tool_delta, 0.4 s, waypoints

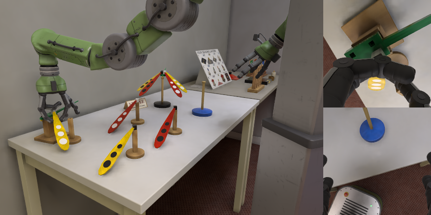R 360 142 1003, -47 79 39, 74 11 66, 126, tips 18 -74 147, 18 74 147, -18 74 147, -18 -74 147. L -375 277 798, -1 100 -2, 81 2 58, 46, tips 18 85 142, 18 23 98, -18 -15 147, -18 17 148. Base. Camera 1162, 0 29 96, 100 -1 0

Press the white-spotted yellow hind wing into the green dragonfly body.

R503500503500500500500 L500501499500512501504t500500500i500497508m500503498r500493497 B500500500
